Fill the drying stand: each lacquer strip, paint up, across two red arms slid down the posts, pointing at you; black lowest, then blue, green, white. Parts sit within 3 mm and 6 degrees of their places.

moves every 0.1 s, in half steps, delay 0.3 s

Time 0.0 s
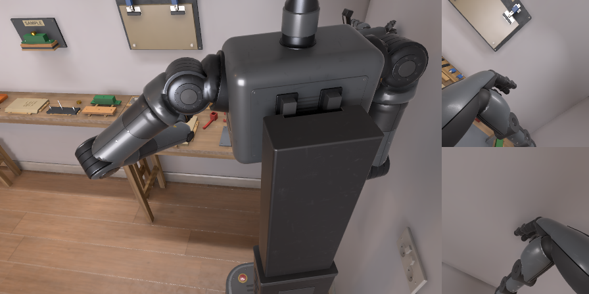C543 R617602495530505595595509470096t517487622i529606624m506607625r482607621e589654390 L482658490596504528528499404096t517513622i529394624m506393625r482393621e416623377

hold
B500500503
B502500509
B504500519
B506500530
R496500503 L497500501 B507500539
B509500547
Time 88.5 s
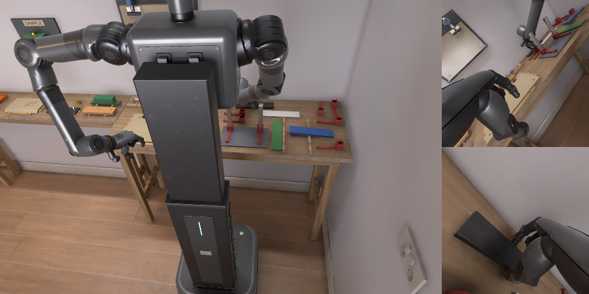C543 R530738586534594496528494596024t514519623i526576624m506544570r487540562e536648493 L395707472511595528449530419032t517487623i526421625m506456575r487460567e343596474

R509422480i498477494m500500497r500501498e572494474
R517406464e580494460
R523396451498502499500t505522495m500501498r500501499e583492450
R527392442e577488448
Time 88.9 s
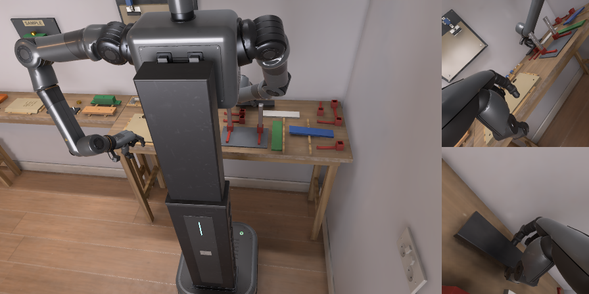C543 R530732585534594496528494596024t514519623i526576624m506544566r487541558e543648490 L395707472511595528449530419032t517487623i526421625m506456575r487460567e343596474

R528392436e572482445
R523400427e565480442
R514406418e557480440
R505416405500502500500e547482436
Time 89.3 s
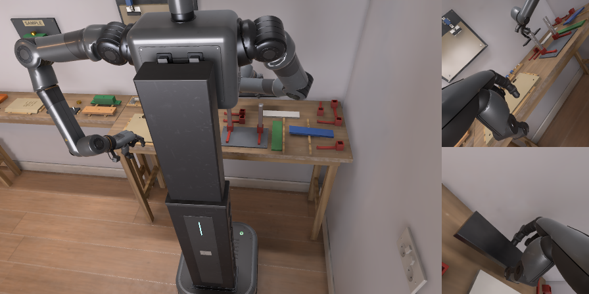C543 R535711576534594496529494596025t515518623i526576624m506544564r487542557e560646480 L395707472511595528449530419032t517487623i526421625m506456575r487460567e343596474

R497432397e538484434
R486448388e529488432
R476464385e520492434
R467488385497502501500e508498435
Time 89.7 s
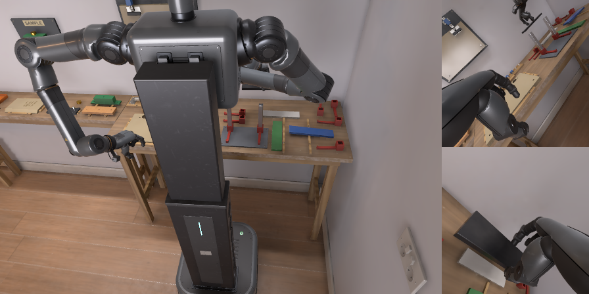C543 R538691558533594496529494596025t515518623i526576624m506545564r487542557e573642466 L395707472511595528449530419032t517487623i526421625m506456575r487460567e343596474

R458512390e497506441
R452548409e484518455
R447580433e470528470
R447602462e461534489
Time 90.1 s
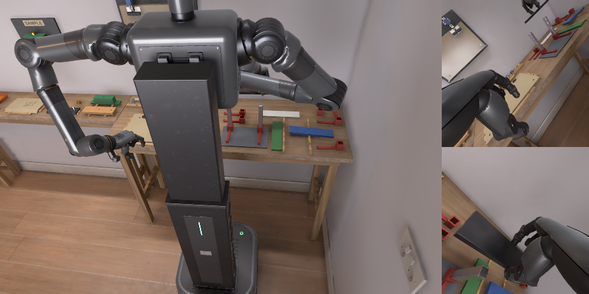C543 R533683534533594496529494596025t515518623i526576624m506545564r487542557e578640451 L395707472511595528449530419032t517487623i526421625m506456575r487460567e343596474

R451610482499502502500t506523495r500501499e454536503
R457608498e455536512
R464600505e456532515
R471584506e462524515
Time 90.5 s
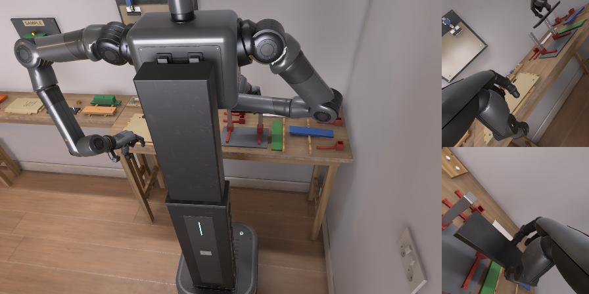C543 R522699519534594495529494595025t515518623i526576624m506545564r487542557e572645444 L395707472510595528449530419032t517487623i526421625m506456575r487460567e343596474

R476566504
R483546503
R489530504
R495514502
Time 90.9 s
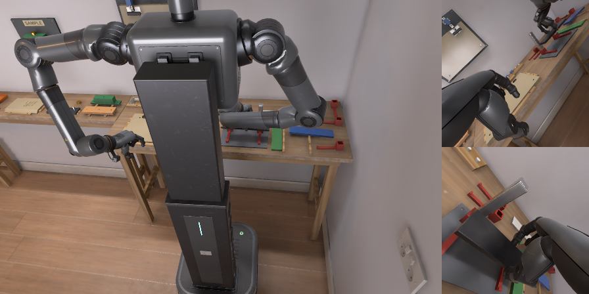C543 R514721519533594495530495595025t516518623i526576624m506545564r486543556e562652448 L395707472510595528449530419032t517487623i526421625m506456575r487460567e343596474

hold
R500500500
hold
R500500500
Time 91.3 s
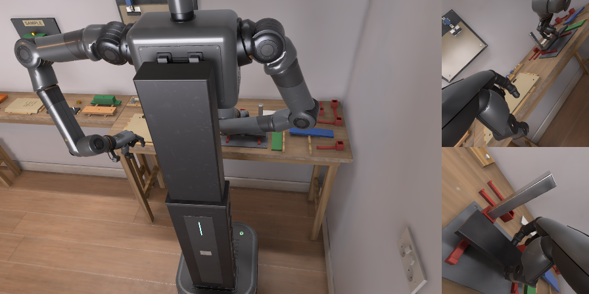C543 R511728520533594495530495595025t516518623i526576624m506545564r486543556e558654449 L395707472511595528449530419032t517487623i526421625m506456575r487460567e343596474

R500510500
R500520500499498497500
R500522500
R500520500
R500516500t503523495
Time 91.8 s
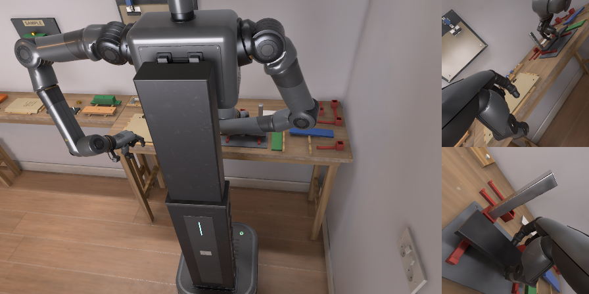C543 R511729520533594495530495595025t516518623i526576624m506545564r486543556e558654449 L395707472511595528449530419032t517487623i526421625m506456575r487460567e343596474

R500512500
hold
hold
R499498497
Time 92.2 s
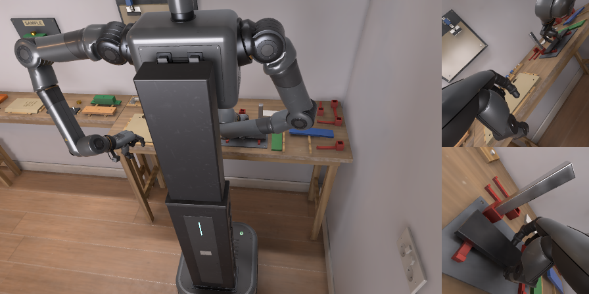C543 R511734520534594494529495595025t516518623i526576624m506545564r486543556e556655450 L395707472511595528449530419032t517487623i526421625m506456575r487460567e343596474

R499496497
hold
R498500499500502500500
hold
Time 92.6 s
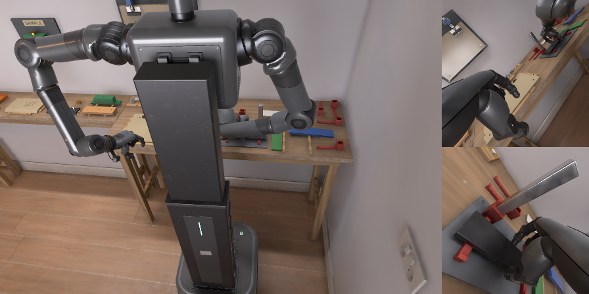C543 R511734519534594494530495595025t515518623i526576624m506545564r486543556e556655450 L395707472511595528449530419032t517487623i526421625m506456575r487460567e343596474

R500502500
hold
hold
R500502500t504517497i499482497
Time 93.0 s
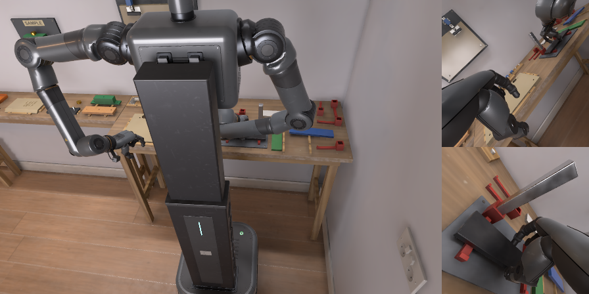C543 R511734519534594494530495595025t515518623i526576624m506545564r486543556e556655450 L395707472511595528449530419032t517487623i526421625m506456575r487460567e343596474

R500504500t501506499i499494499
Rt500499500i500501500
Rt500499500i500501500
Rt500499500i500502500
Rt500498500i500502500
Rt501493500i501505500m500500502r500499502
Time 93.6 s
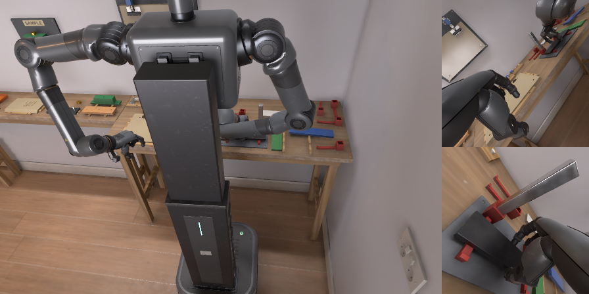C543 R511735519534594494530495595028t514517623i526577624m506545564r486543556e556655450 L395707472511595528449530419032t517487623i526421625m506456575r487460567e343596474

R500496500t502491500i501507500m500499506r500499505
R496484500t502494500i501504500m500500506r500499505
R491468500502496501500m500500506r500499505e512494503
R488446501504486502500m500500505r500499505e530486501
R489428499507474503500m500500504r500499504e548474496
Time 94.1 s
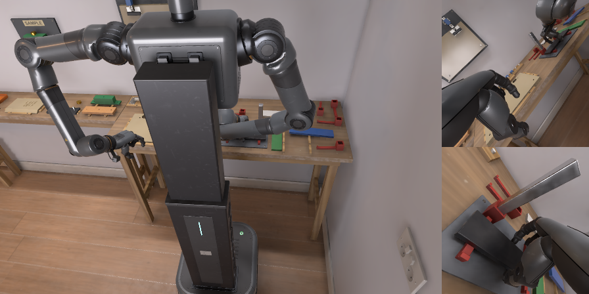C543 R511735519534594494530495595036t515511623i527582625m506544566r487542558e556655450 L395707472511595528449530419032t517487623i526421625m506456575r487460567e343596474

R495422496510458507500m500500503r500499503
R504426495513448510500r500499502
R521440492507444512500
R538454489501442512500
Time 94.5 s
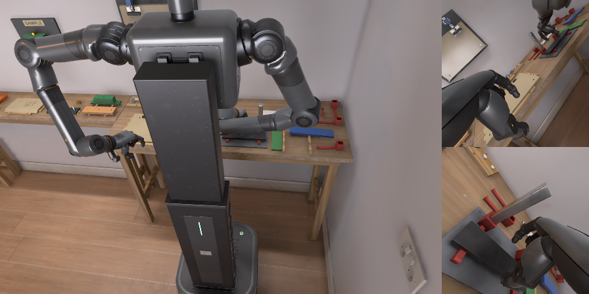C543 R509723520533594501520492598039t516508623i527584625m506544573r487541565e562652449 L395707472511595528449530419032t517487623i526421625m506456575r487460567e343596474

R552468489495442511500
R559478488489442508500e581370507
R563486488486444507500e561374511
R568490486485444504500e542384509
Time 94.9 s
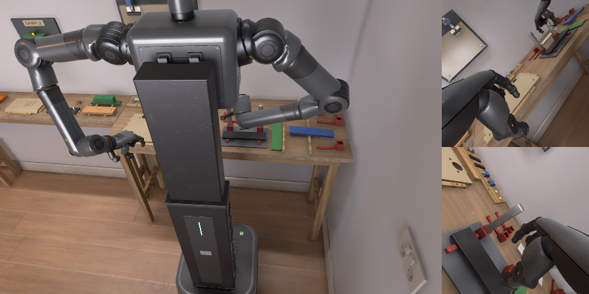C543 R512710519521596517481487597039t516508623i527584625m506544575r487540566e582635447 L395707472511595528449530419032t517487623i526421625m506456575r487460567e343596474

R573494485484444501500
R576498484482444500500
R575500486483446499500
R577500487485446495500
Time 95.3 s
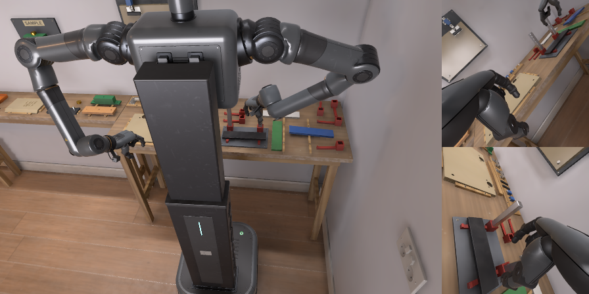C543 R525706516510598515443493582039t516508623i527584625m506544575r487540567e595609449 L395707472511595528449530419032t517487623i526421625m506456575r487460567e343596474

R578502488484446492500
R581504487484446492500
R582506485485446491500
R583508483485444489500
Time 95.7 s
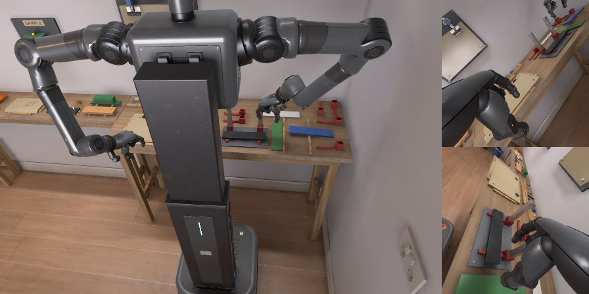C543 R541706512507599507414502552039t516508623i527584625m506544575r487540567e598593453 L395707472511595528449530419032t517487623i526421625m506456575r487460567e343596474

R580510484485444491500
R580512484486444491500
R577516485486444491500
R575518486486444491500
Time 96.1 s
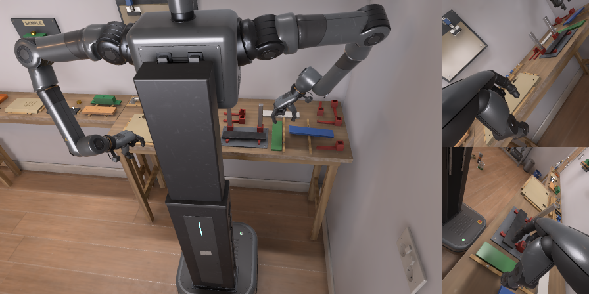C543 R557706508512599501402512512039t516508623i527584625m506544575r487540567e598588459 L395707472511595528449530419032t517487623i526421625m506456575r487460567e343596474

R575520486487444494500
R575520486487444494500
R575524486485444493500
R572526487484446492500
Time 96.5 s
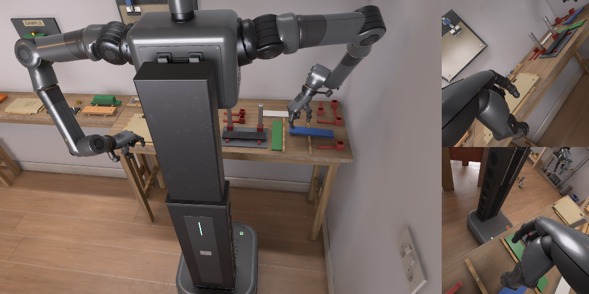C543 R576710504519598498408517465039t516508623i527584625m506544575r487540567e597592465 L395707472511595528449530419032t517487623i526421625m506456575r487460567e343596474

R570528486484446492500
R569530488485446491500
R565530488485450491500
R557528491485454491500
